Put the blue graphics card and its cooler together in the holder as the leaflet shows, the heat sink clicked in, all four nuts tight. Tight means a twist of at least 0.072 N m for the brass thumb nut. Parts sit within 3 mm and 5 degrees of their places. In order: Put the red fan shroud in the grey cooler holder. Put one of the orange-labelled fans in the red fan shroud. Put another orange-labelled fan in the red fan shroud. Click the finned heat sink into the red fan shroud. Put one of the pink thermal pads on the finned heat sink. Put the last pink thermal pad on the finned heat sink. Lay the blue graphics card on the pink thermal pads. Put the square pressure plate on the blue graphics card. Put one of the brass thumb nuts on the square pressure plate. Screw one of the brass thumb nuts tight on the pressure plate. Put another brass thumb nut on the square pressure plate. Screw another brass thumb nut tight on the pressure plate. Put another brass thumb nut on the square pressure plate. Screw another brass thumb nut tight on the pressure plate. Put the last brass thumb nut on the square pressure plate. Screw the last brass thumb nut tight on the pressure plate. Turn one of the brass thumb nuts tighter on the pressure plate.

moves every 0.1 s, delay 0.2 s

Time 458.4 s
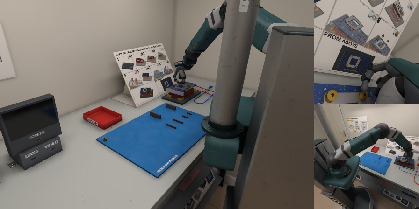C526 R536603539500600500473500596000t509537606i526555608m506544570e567503440

Rt506504498i496496497
Rt506504498i496495497
R499501500t506504497i496495497
Rt506505497
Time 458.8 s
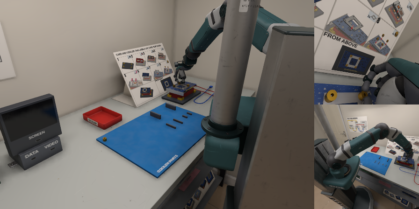C526 R536603539500600500473500596000t512535607i523556609m506544570e567503440

Ri499495497
Rt503500499i499500499
Rt503499499i500503499
Rt503498499i500505499
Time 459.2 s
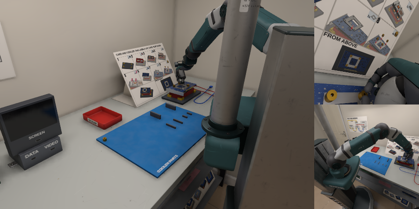C526 R536603539500600500473500596002t516534607i519557609m506544570e567503440

Rt501498500
Rt496499500i504502500
Rt491500500i507499500
R502499500t489502500i509496500
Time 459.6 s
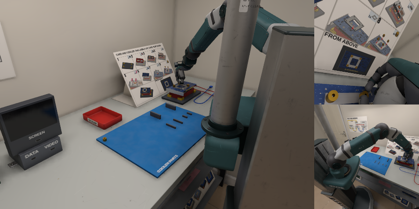C526 R536604539500600500473500596005t519532606i518561608m506544570e567504440

Ri506495500
Rt498504500i501494500
R500500500t503506499i497493498
Rt506508499i496493498
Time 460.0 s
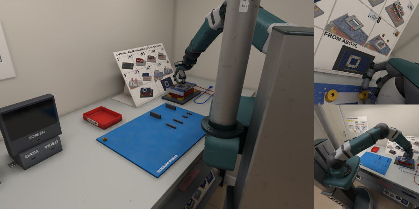C526 R536603539500600500473500596003t508533606i527559608m506544570e567503440

Rt505505499
Rt505504499i497496498
Rt505503498i496496497
Rt506503498i496496497
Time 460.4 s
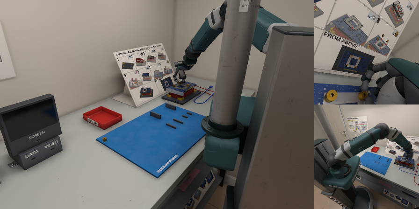C526 R536603539500600500473500596000t509537606i526555609m506544570e567503440

Rt507504498i496496497
Rt507504497i496496497
R499501499t507505497
hold
